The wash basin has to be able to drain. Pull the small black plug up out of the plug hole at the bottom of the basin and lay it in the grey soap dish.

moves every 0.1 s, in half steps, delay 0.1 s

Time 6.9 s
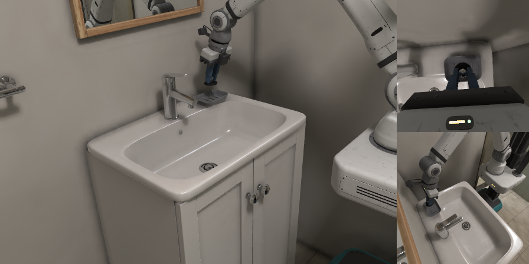C527 R504612575478595522569500572020e580509514

R500550498
R502550498
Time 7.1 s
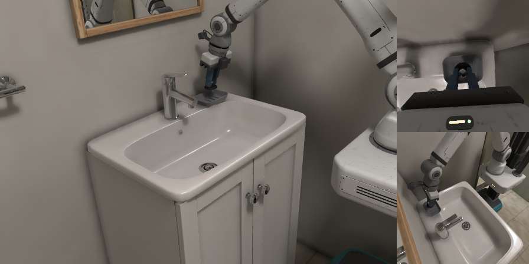C527 R503618575478595522569500572020e579511515

R502544498
R500536498
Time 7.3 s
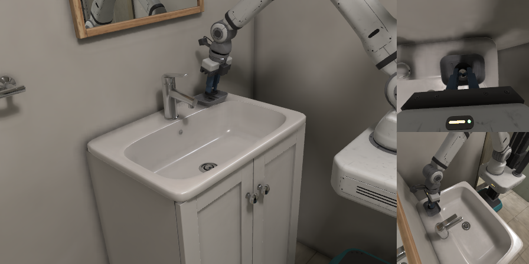C527 R504622575478595522569500572020e577513516

R502528498
R502518500
